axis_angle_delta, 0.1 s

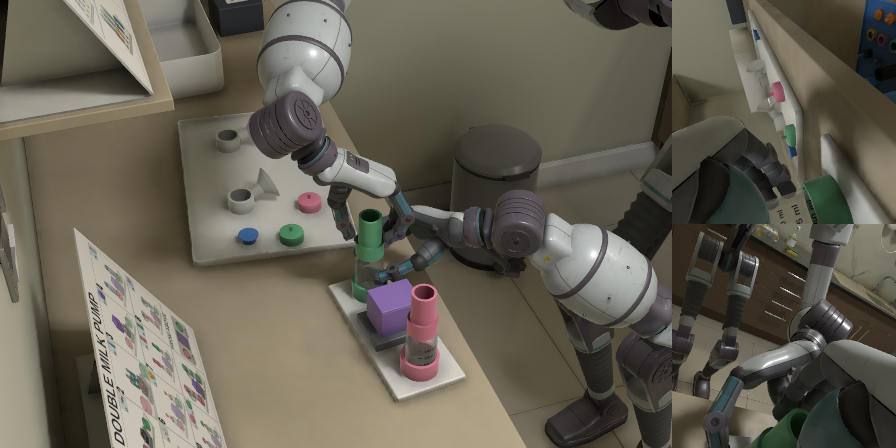R 699 -30 151, -4 1 -100, -85 53 4, 44, tips 21 26 153, 34 90 155, 9 91 154. L 689 -28 73, 92 -8 -37, 8 100 -1, 41, tips 21 -26 153, 34 -88 155, 9 -88 154. Base. Camera 1371 1058 1213, -38 -67 -64, -87 50 -1

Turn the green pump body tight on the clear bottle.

right position: 0.0 0.2 0.1; rotation: -0.04 0.01 1.00 24.5; gripper: 4.5; thumb: 0.0 -0.1 0.0; index: 0.0 0.1 0.0; middle: 0.0 0.0 0.0
left position: 0.0 0.0 0.0; rotation: -0.26 -0.72 -0.64 0.1; gripper: 2.6; thumb: 0.4 -3.6 -1.1; index: -0.2 1.8 -0.4; middle: -0.1 1.6 -0.5
base: 0.0 0.0 0.0
